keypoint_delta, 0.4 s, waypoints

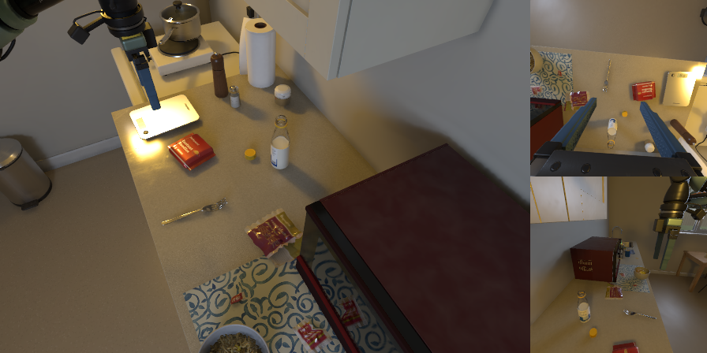R -249 441 583, 0 100 0, -45 0 89, 80. Camera 833, -1 78 62, 100 1 0

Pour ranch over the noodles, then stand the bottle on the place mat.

R510511497485507509501494516
